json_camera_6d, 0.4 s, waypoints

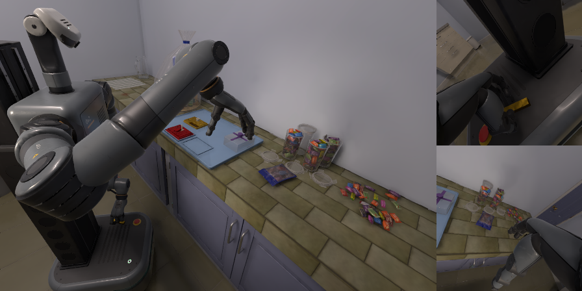R 30 -43 596, -7 84 54, 98 -4 18, 96, tips 17 -11 123, 29 104 124, 6 105 125, -18 105 121. L -601 449 1192, -8 84 54, 0 -54 84, 15, tips 17 -25 108, 26 -68 109, 6 -44 75, -13 -40 67. Base. Camera 1345, 8 -84 -54
{"right": {"position": [0.030, -0.043, 0.596], "rotation": [-0.175, -0.546, 0.820, 0.982, -0.038, 0.185], "gripper": 0.096, "thumb": [0.017, -0.011, 0.123], "index": [0.029, 0.104, 0.124], "middle": [0.006, 0.105, 0.125], "ring": [-0.018, 0.105, 0.121]}, "left": {"position": [-0.601, 0.449, 1.192], "rotation": [-0.997, -0.065, -0.047, -0.004, -0.544, 0.839], "gripper": 0.015, "thumb": [0.017, -0.025, 0.108], "index": [0.026, -0.068, 0.109], "middle": [0.006, -0.044, 0.075], "ring": [-0.013, -0.040, 0.067]}, "base": [0.000, 0.000, 0.000]}

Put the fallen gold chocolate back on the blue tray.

{"right": {"position": [0.030, -0.043, 0.596], "rotation": [-0.175, -0.546, 0.819, 0.982, -0.038, 0.185], "gripper": 0.096, "thumb": [0.017, -0.011, 0.123], "index": [0.029, 0.104, 0.124], "middle": [0.006, 0.104, 0.125], "ring": [-0.018, 0.105, 0.121]}, "left": {"position": [-0.604, 0.470, 1.205], "rotation": [-0.997, -0.065, -0.047, -0.004, -0.545, 0.838], "gripper": 0.015, "thumb": [0.017, -0.024, 0.108], "index": [0.026, -0.068, 0.109], "middle": [0.006, -0.044, 0.075], "ring": [-0.013, -0.040, 0.066]}, "base": [0.000, 0.000, 0.000]}
